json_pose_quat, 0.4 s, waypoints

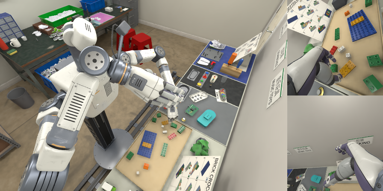R 485 6 724, 21 75 -62, 97 -24 4, 96, tips 15 -12 123, 21 106 124, 4 106 125, -13 107 122, -28 104 102. L 432 291 60, 0 0 -100, -60 80 0, 27, tips 15 -18 124, 15 -76 125, 7 -43 74, -9 -40 66, -21 -39 59. Base. Camera 610 -297 1052, -37 53 -77, 82 57 0
{"right": {"position": [0.485, 0.006, 0.724], "rotation": [0.254, -0.702, -0.563, -0.353], "gripper": 0.096, "thumb": [0.015, -0.012, 0.123], "index": [0.021, 0.106, 0.124], "middle": [0.004, 0.106, 0.125], "ring": [-0.013, 0.107, 0.122], "little": [-0.028, 0.104, 0.102]}, "left": {"position": [0.432, 0.291, 0.060], "rotation": [0.000, -0.317, 0.948, 0.000], "gripper": 0.027, "thumb": [0.015, -0.018, 0.124], "index": [0.015, -0.076, 0.125], "middle": [0.007, -0.043, 0.074], "ring": [-0.009, -0.040, 0.066], "little": [-0.021, -0.039, 0.059]}, "base": [0.000, 0.000, 0.000]}

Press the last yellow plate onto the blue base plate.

{"left": {"gripper": 0.069, "thumb": [0.016, 0.012, 0.123], "index": [0.016, -0.105, 0.124]}}
